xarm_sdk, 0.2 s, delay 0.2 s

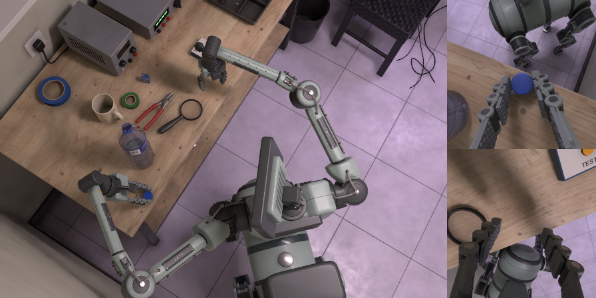R 574 142 73, -1 0 -100, 14 -99 0, 62. L 230 453 43, -10 -55 -83, -98 19 0, 31. Camera -181 303 1665, 30 -9 -95, -23 -97 2
right.set_servo_cartesian([573.9, 141.7, 73.3, 179.9, 0.4, 8.3])
right.set_gripper_position(455)
left.set_servo_cartesian([229.9, 453.4, 42.9, 179.9, -34.0, -100.6])
left.set_gripper_position(226)

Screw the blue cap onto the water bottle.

right.set_servo_cartesian([573.8, 141.7, 73.5, 179.9, 0.4, 8.3])
left.set_servo_cartesian([229.9, 447.4, 62.6, 179.9, -34.1, -100.6])
left.set_gripper_position(2)
